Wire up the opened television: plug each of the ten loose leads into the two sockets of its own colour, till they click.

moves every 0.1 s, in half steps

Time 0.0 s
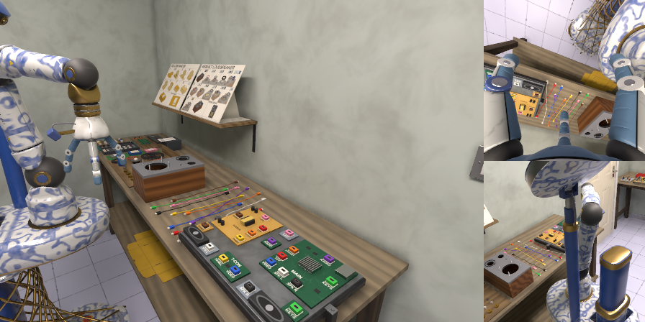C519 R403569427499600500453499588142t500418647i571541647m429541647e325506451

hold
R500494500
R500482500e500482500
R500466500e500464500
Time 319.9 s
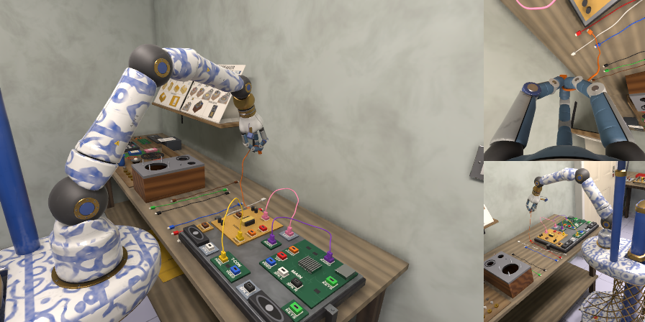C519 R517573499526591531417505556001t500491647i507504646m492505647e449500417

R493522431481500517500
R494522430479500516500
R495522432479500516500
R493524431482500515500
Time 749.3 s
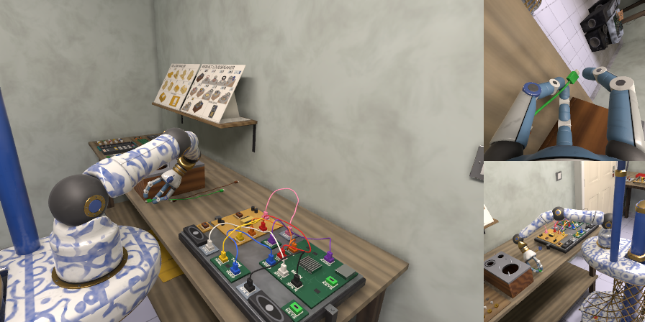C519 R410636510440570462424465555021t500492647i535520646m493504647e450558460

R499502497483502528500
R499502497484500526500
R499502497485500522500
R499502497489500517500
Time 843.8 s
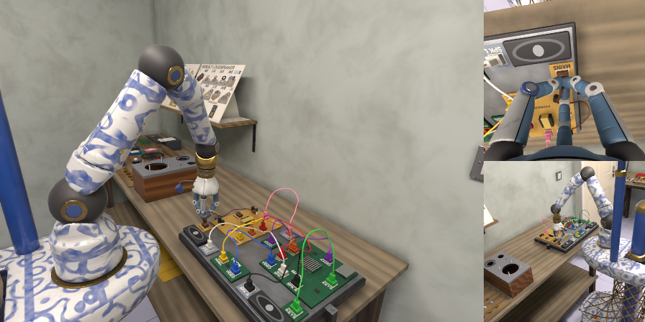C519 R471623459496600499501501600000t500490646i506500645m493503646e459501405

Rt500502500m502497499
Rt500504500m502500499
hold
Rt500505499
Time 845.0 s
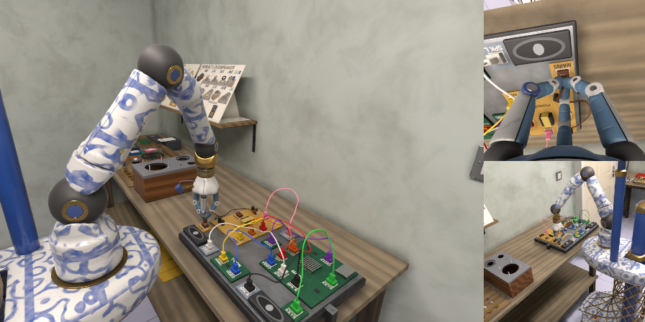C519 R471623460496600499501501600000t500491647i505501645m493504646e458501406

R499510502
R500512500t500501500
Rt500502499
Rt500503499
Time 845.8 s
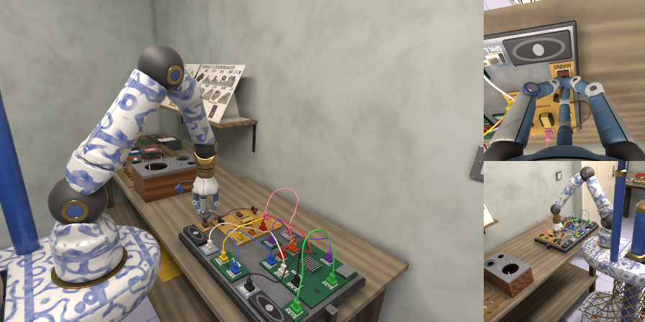C519 R471623459496600499501501600000t500491647i505501645m493505646e458501406

R501518503
R500524500
R500526500
R501528503t500501499
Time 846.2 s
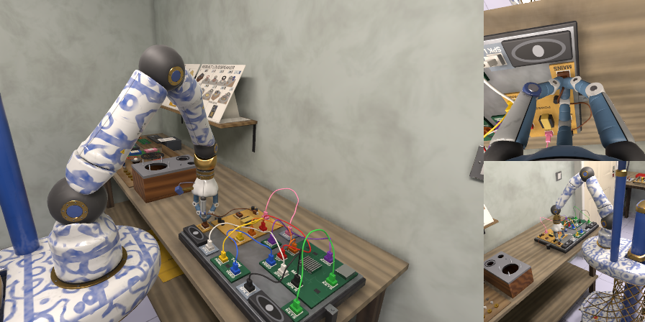C519 R471624459496600499501501600000t500492647i505502645m493505646e459502407

R503528503t500501498
Ri497498499m503496498
Rt500503498m504496497
R502526501t500505499m505495497
Rt500507499m506495497
hold
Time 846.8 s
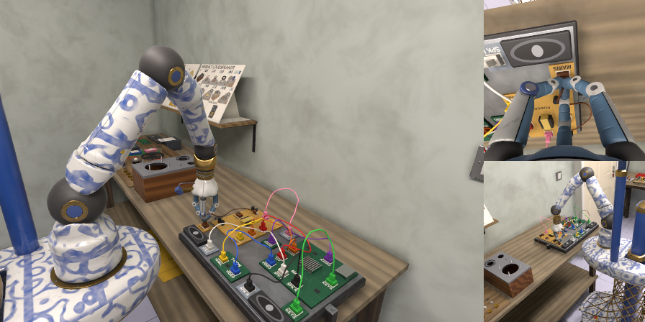C519 R471624459497600499501501600000t500490646i505500644m494504646e459502407

hold
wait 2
R501520503t500501500i498499500m502497499
R502512501m503496498
R502504501m504495497
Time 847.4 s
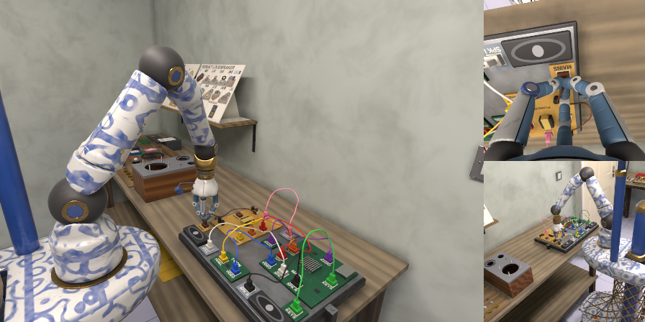C519 R471624459496600499501501600000t500491647i505501644m493504646e459502407

R500496500m505494497
Rm504495497
Rm502498498
R500498500m502499499
Rt500501500
Rt500498499i504505500m497502500
hold
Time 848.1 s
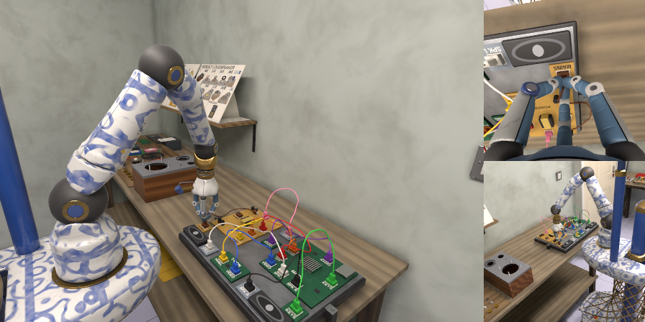C519 R471624459496600499501501600002t500489648i507502646m492505647e459501406

Ri504504500
Ri504503500
Ri504503499
Ri504503499
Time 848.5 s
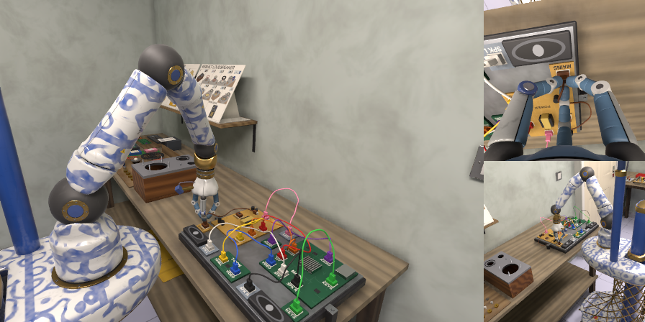C519 R471624459496600499501501600008t500488646i511506645m490506646e458501406

Ri505503500
Ri506504501
Ri507504501
Ri507504501
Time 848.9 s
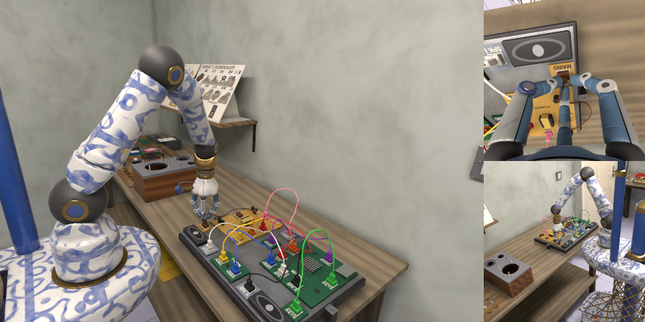C519 R471624459496600499501501600013t500488646i517510645m490506646e458501406

Ri507504501
Ri508504501
Ri506504501
R503500499500494500500
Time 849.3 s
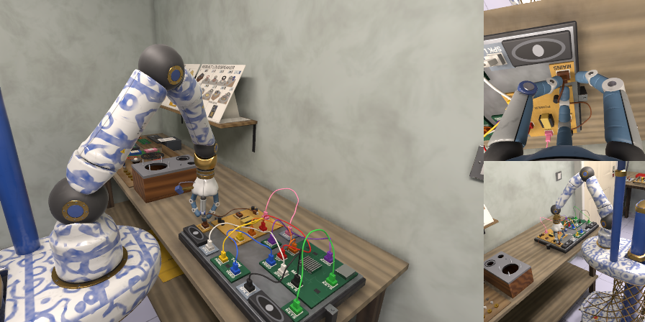C519 R471624459496600499501501600019t500488646i526515646m490506646e458501406

R510502497498466499500
R518504496498434499500
R515502499500420500500i501500500
R505500504500416500500
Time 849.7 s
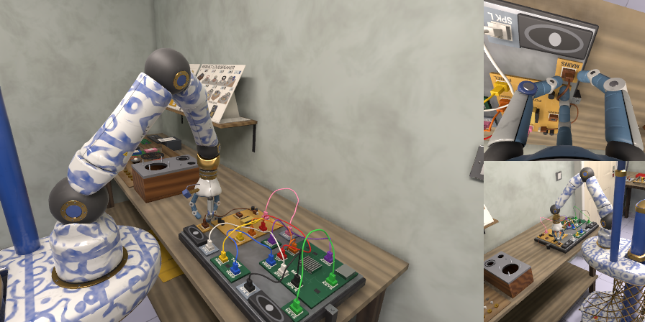C519 R474624459497600497461501592021t500488646i527516647m490506646e463503405

R498500506500416500500
R497500508500418500500
R498500506499418497500e522514491
R496500505499416497500
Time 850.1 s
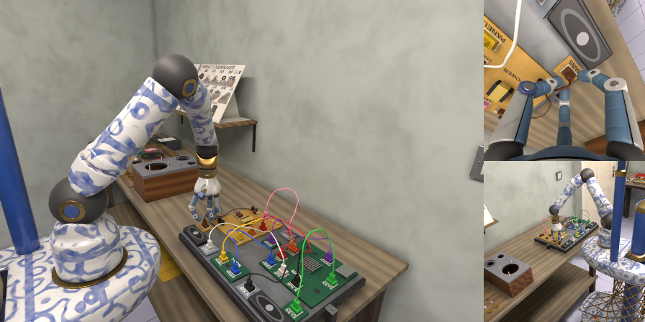C519 R474624460499600496418501557021t500488646i528516647m490506646e467506403

R494500504500416500500
R494500504500418500500
R495500502500418500500
R493500502500418500500
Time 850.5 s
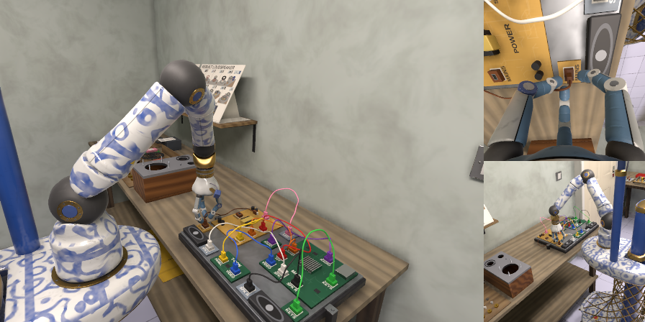C519 R472624461502600496400501497021t500488646i528516647m490506646e471509401

R493500502500418500500
R494500500498422499500
R496500499500452500500
R498500499500484500500
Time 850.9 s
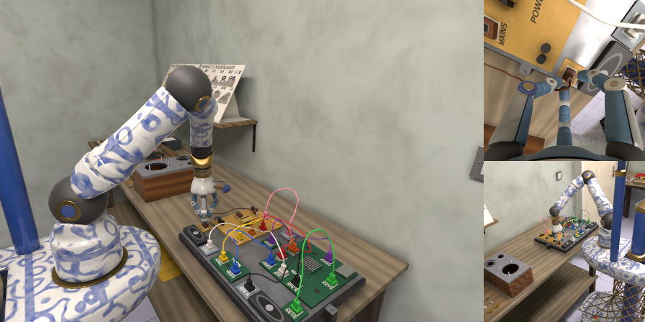C519 R471624461503600498420501440021t500488646i528516647m490506646e474511398

hold
hold
hold
hold
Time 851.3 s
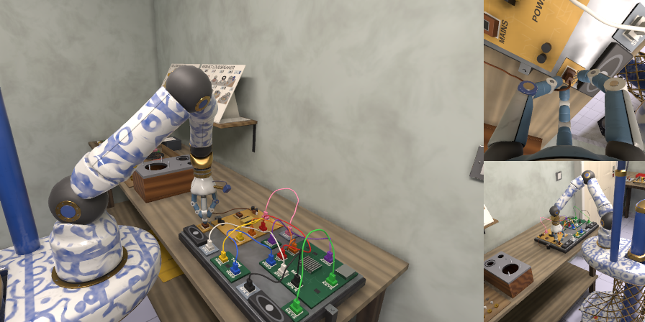C519 R471624461503600498420501440021t500488646i528516647m490506646e474511398

Rt500504500m505497499
hold
hold
hold
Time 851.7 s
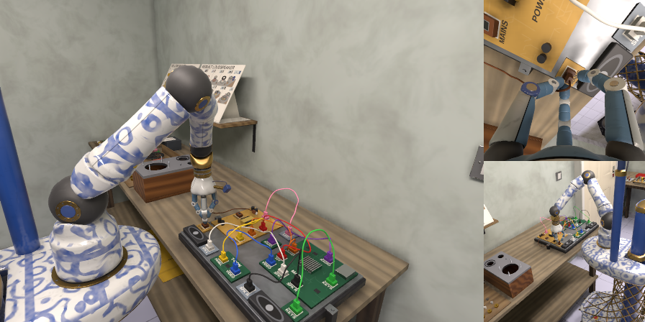C519 R471624461503600498420501440016t500491647i528516647m494504646e474511398

hold
hold
hold
hold
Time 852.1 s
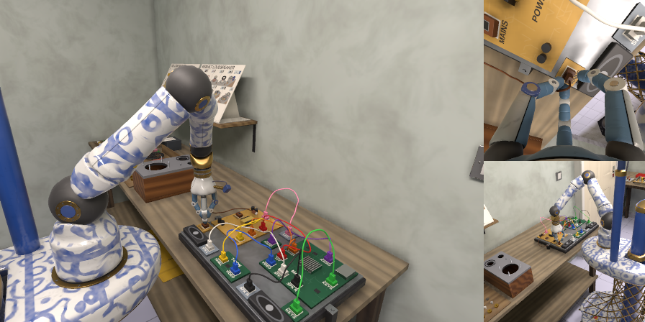C519 R471624461503600498420501440016t500491647i528516647m494504646e474511398

hold
hold
hold
hold
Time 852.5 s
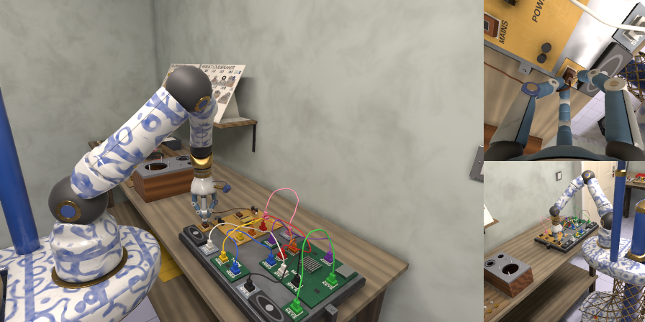C519 R471624461503600498420501440016t500491647i528516647m494504646e474511398

hold
hold
hold
hold
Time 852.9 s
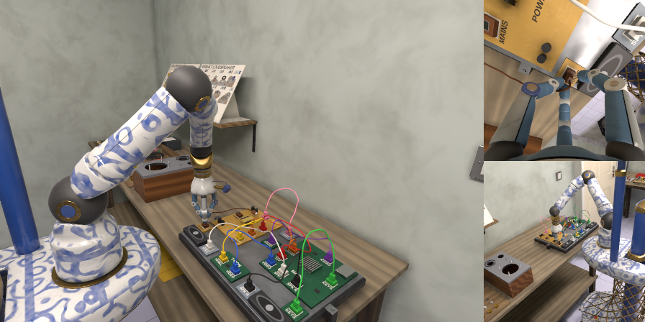C519 R471624461503600498420501440016t500491647i528516647m494504646e474511398

hold
R508496503
R516490508
R522486510506500496500
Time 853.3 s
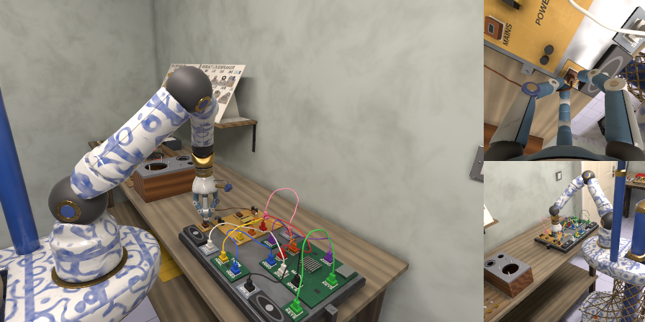C519 R473623462503600497420501440016t500491647i528516647m494504646e475512398

R526484511511498487500
R529484513522496476500e472472488
R532486518529494466500e455458490
R533486520533492461500
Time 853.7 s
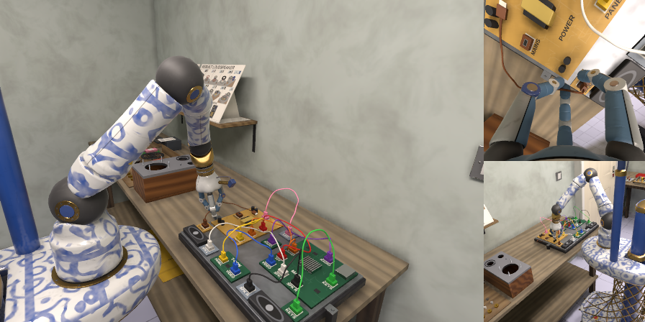C519 R480620466520597513424523439016t500491647i528516647m494505646e469506396

R530486524535492462500
R528488523535494462500e468480512
R526490522533494461500e517512500
R525490526532494465500e546532496
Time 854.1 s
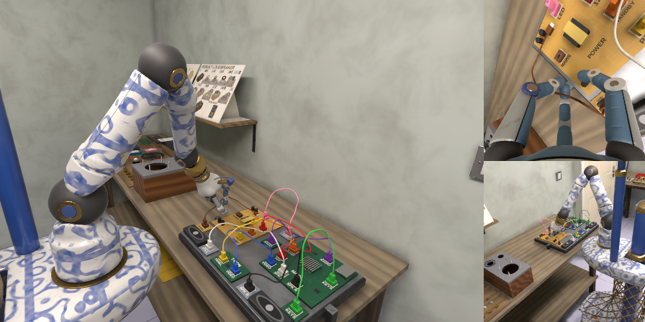C519 R487618471544582537439558446016t500491647i528516647m494504646e463502398

R522490527528496470500e554540498
R519492524521496478500e542534502
R516494521513498488500e525522503
R510494512e512512502
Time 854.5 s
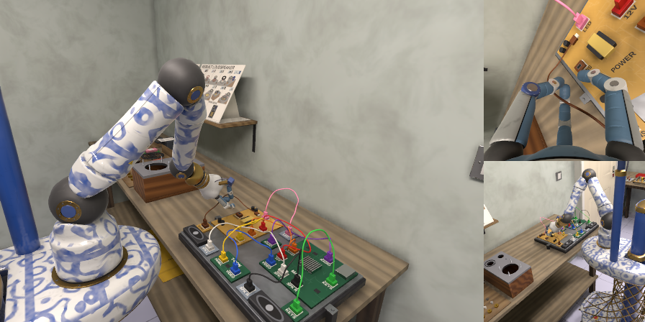C519 R491615477555567551451574455016t500491647i528516647m494504646e471508398

R505498504501500498500e504504499
hold
hold
Ri497498500
Ri493496502
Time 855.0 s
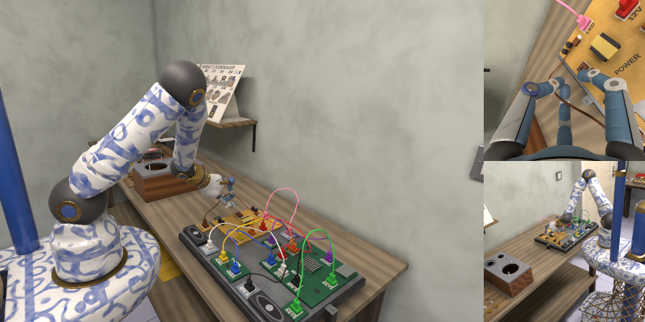C519 R492615478555566551451575455015t500491647i527516647m494504646e472509398

hold
Ri493496501
Ri493496501
Ri492496500
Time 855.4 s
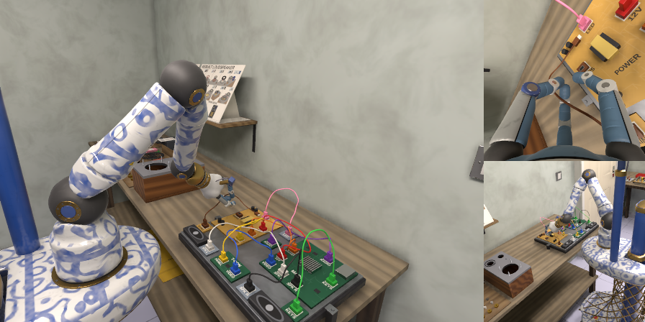C519 R492615478555566551451575455009t500491647i520511649m494504646e472509398

Ri492495499
Ri490494498
Ri492495498
hold
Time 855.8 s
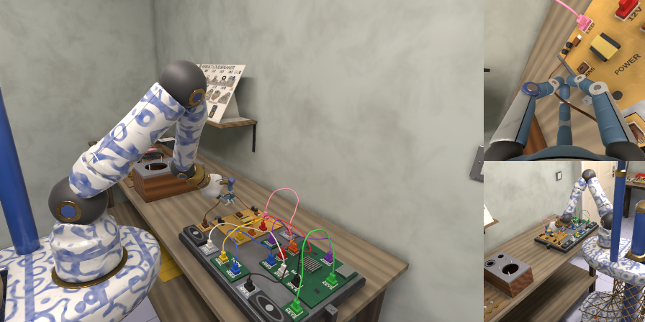C519 R492615478555566551451575455002t500491647i510505648m494504646e472509398

hold
Rt500490500i497498498
Rt500491499
Rt500490499
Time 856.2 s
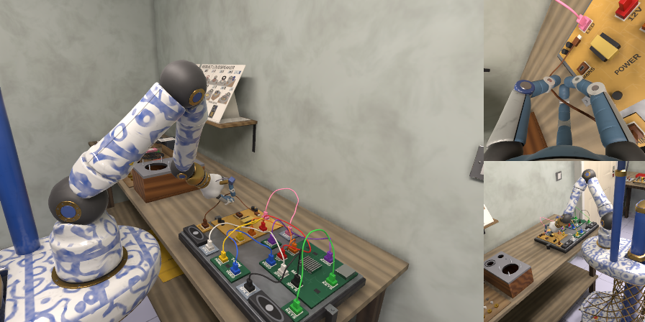C519 R492615478555566551451575455004t500485646i508504647m494504646e472509398

Rt500491500
hold
hold
hold
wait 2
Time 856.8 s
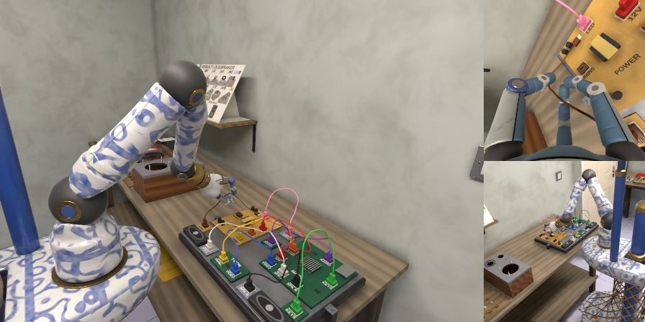C519 R492615478555566551451575455010t500476646i507503646m494503646e472509398

R506496506507500515500
R515494512514498533500
R522490516516496538500
R522488521517496536500
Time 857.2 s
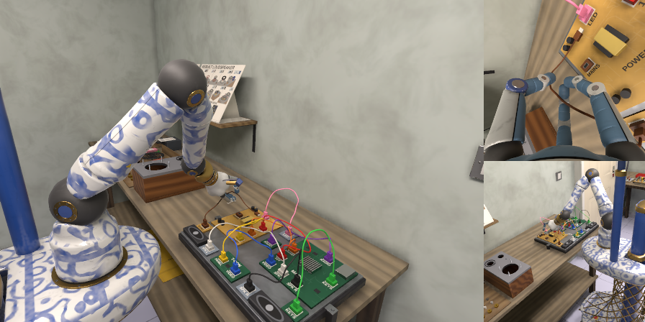C519 R493615480544571555440569459010t500476646i507503646m494503646e473509391

R525486526515494529500
R527484531514494520500
R528484536509494510500
R527484537506494502500
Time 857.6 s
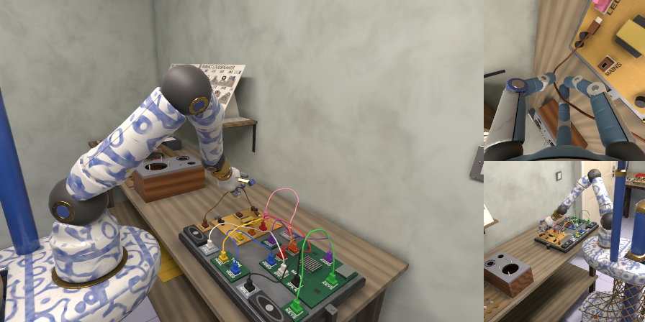C519 R499611488528571564429560463010t500476646i507503646m494503646e475511387

R527484537505496498500
R527484537505496498500
R527484537503496497500
R524484539503496497500
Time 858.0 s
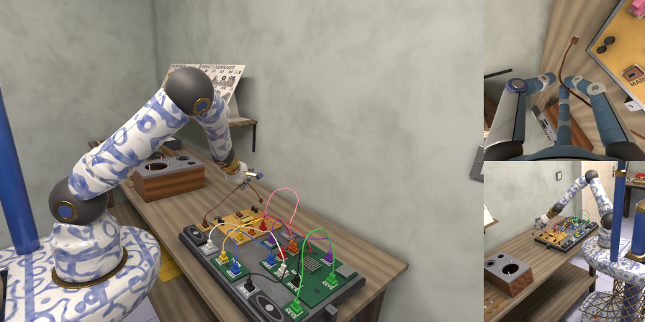C519 R505608496526569567431562463010t500476646i507503646m494503646e476512392

R525484537503496497500
R527484537504496495500
R524484539500496487500
R521484535495498479500
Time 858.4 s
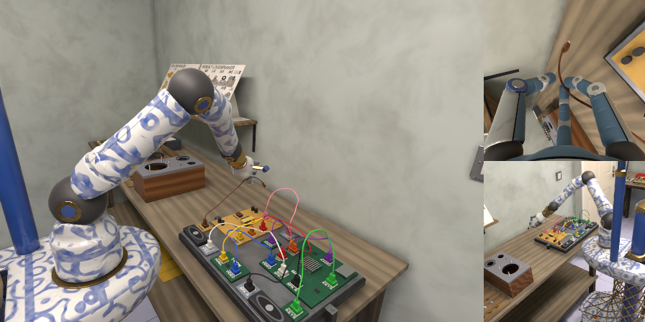C519 R510605505527567569436566461010t500476646i507504646m494503646e475512399

R518486532492500474500
R515488529492502474500
R511488523492502476500
R507490517491502478500
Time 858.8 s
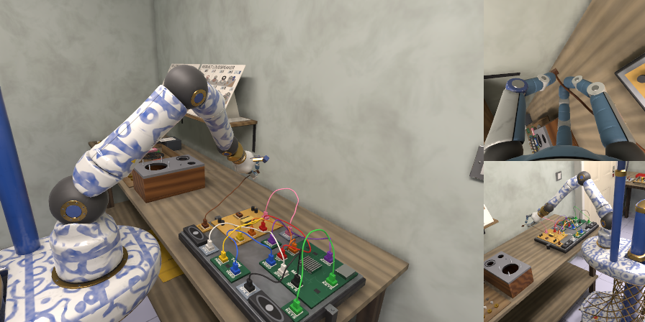C519 R514602511540564565449575457010t500476646i507503646m494503646e470511408

R504494508495502485500
hold
hold
R500500500
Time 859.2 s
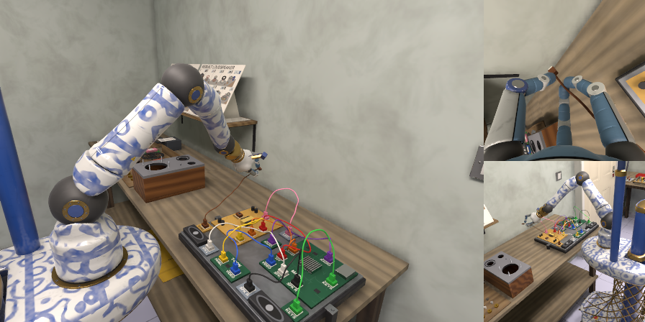C519 R515601512544563564454577456010t500476646i507503646m494503646e468510411

hold
hold
hold
hold
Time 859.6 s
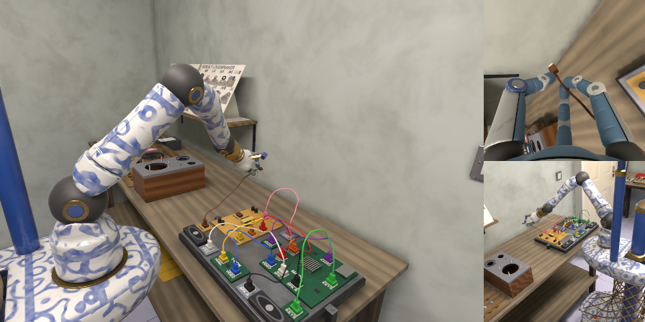C519 R515601512544563564454577456010t500476646i507503646m494503646e469510411

hold
hold
hold
Rt500503500
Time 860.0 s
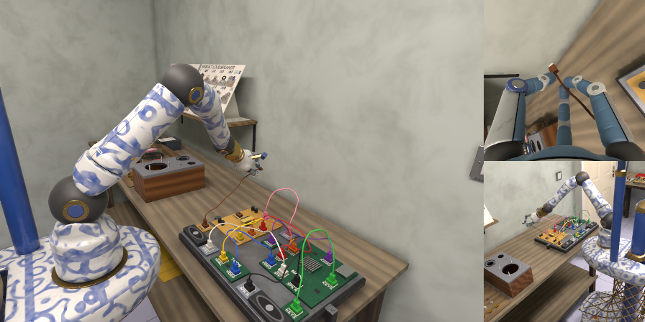C519 R515601512544563564454577456010t500476646i507503646m494503646e469510411

Rt500507500
hold
hold
hold
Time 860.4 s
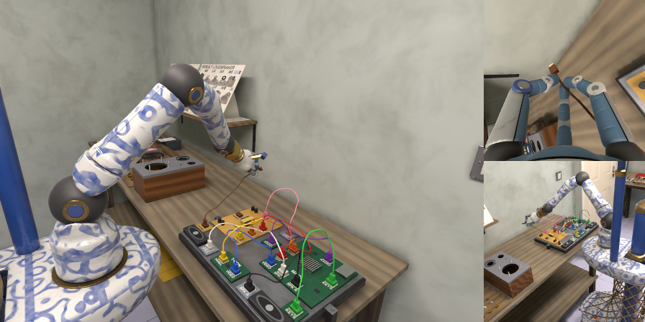C519 R515601512544563564454577456006t500482647i507503646m494503646e469510411

hold
hold
hold
hold
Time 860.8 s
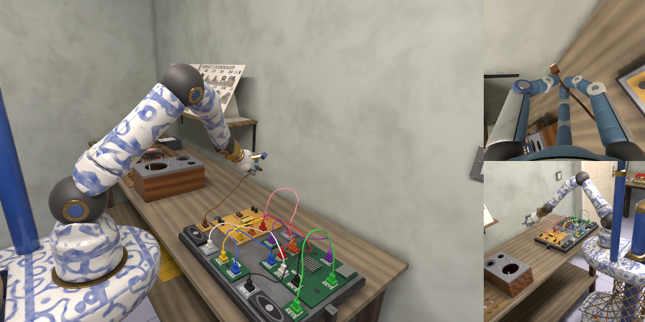C519 R515601512544563564454577456005t500483647i507503646m494503646e469510411

R507500509498500495500
R514500520495498490500
R515500523495498490500
R515500518495500490500
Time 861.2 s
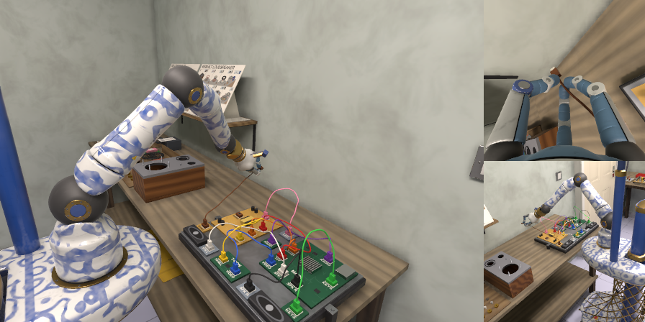C519 R518601516548562562459578453005t500483646i507503646m494504646e468512415

R512500515496500492500
R507500511
R505498504501500498500
R502498501
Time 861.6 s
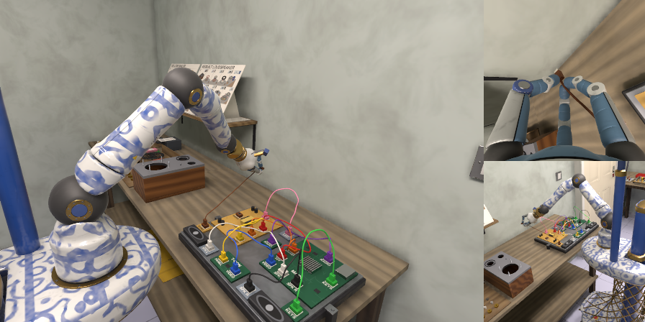C519 R519601517549561562462579452005t500483646i507504646m494504646e467513418

R496500494
R491500490
R493498491
hold
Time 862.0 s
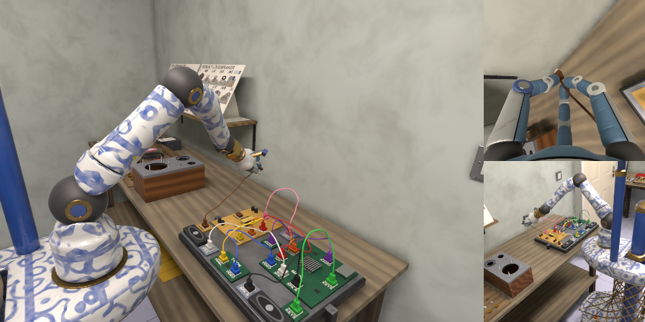C519 R518601516549561562462579452005t500483646i507503646m494504646e467512416

hold
hold
Rt500505501
hold
Rt500505500
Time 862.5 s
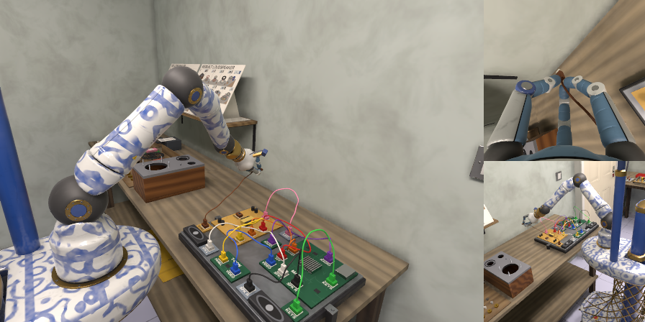C519 R518601516549561562462579452003t500486647i507503646m494504646e467512416

Rt500506499
hold
hold
hold
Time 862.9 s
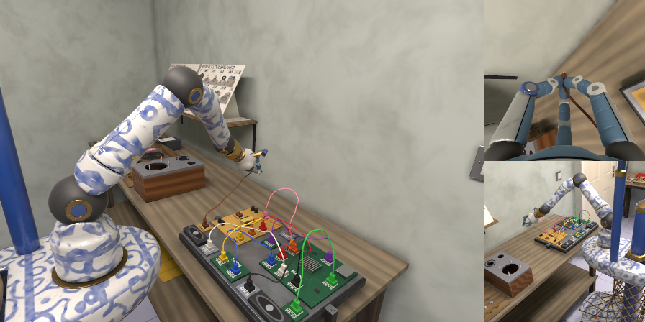C519 R518601516549561562462579452001t500489647i507504646m494504646e467512416

hold
hold
R495492485
R489486471497500501500
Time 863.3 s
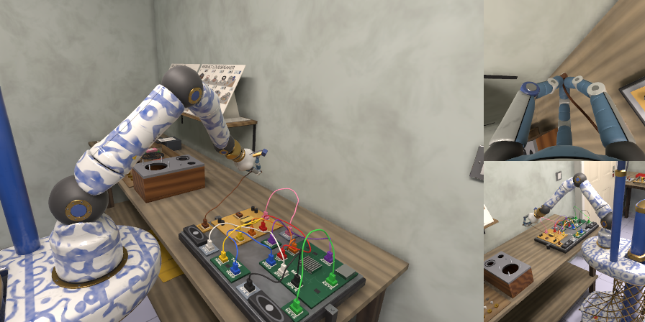C519 R517601515549561562462579452001t500489647i507504646m494504646e467511415

R488486468489498507500
R490492475483498511500
R490500481483498511500e407470558
R494494487489498507500e392480574
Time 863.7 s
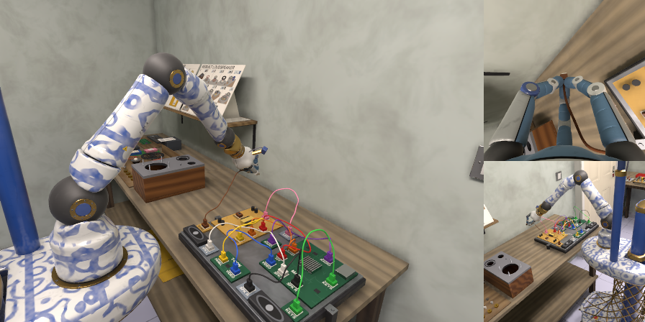C519 R515600508544570556458571444001t500490647i507504646m494504646e454504420

R495490492492498505500e392496580
R493486489492498505500e398508576
R494482481481498510500
R492482474474498514500
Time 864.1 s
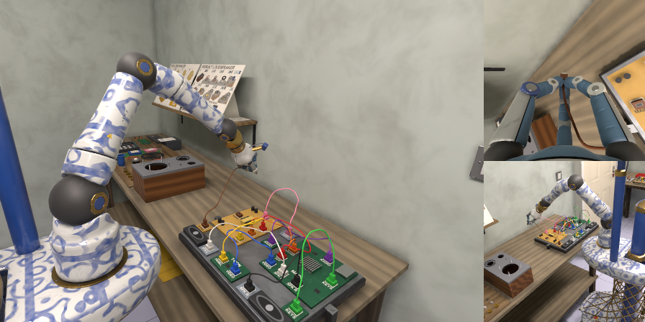C519 R514596506538577552455564438001t500490647i507504646m494504646e433505434

R493488468470498517500
R493488466467496520500
R489488455456494529500
R484492445449492535500
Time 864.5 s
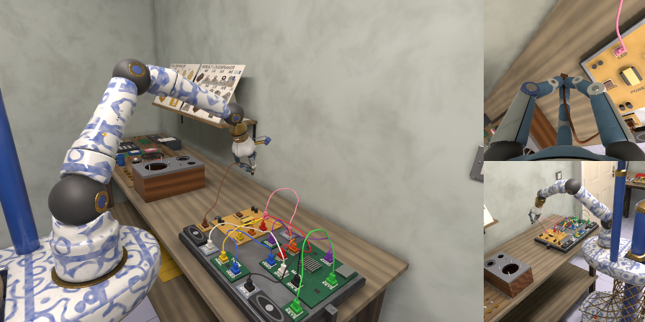C519 R511594499526590535450543425001t500490647i507504646m494504646e429509441

R485498441451492535500
R483508441459494532500
R478526439474496520500
R474544442486496510500
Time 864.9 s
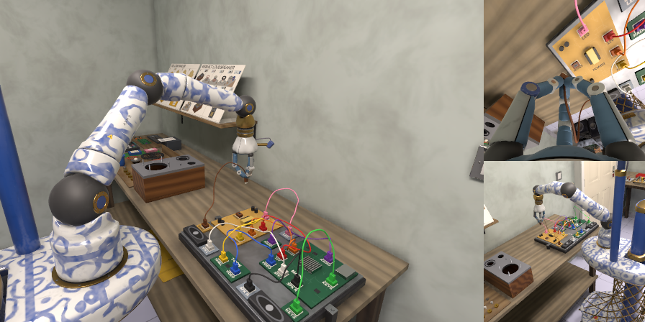C519 R505595484502600502449503414001t500490647i507504646m494504646e435514445

R477556458494498504500
R485564477
R491560490
R494548498
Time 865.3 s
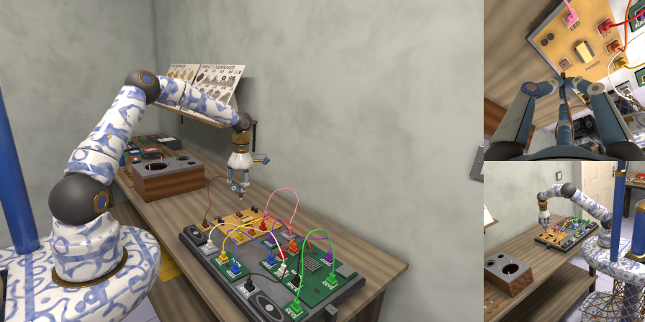C519 R501608478500600500450500414001t500489647i507504646m494504646e433515446

R496538501
R497528501
R498514499
hold
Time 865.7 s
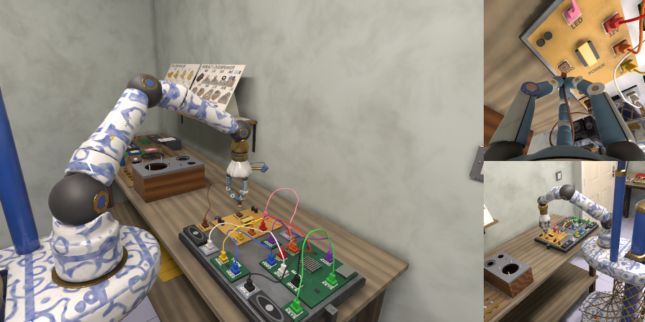C519 R501614478500600500450500414001t500489647i507504646m494504646e434517447

hold
hold
hold
R506504496504514506500
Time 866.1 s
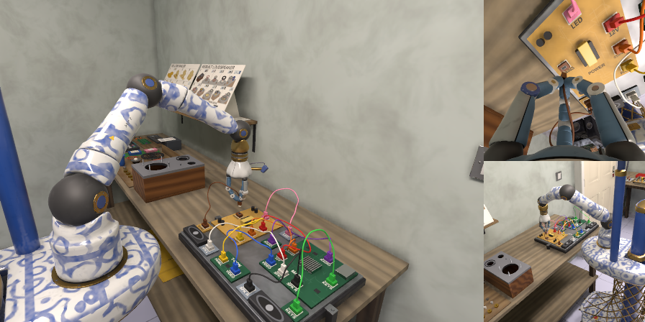C519 R501614478500600500450500414001t500489647i507504646m494504646e434517447

R512508491510530514500
R516510486513542522500
R516510486516552527500
R514510486514556531500
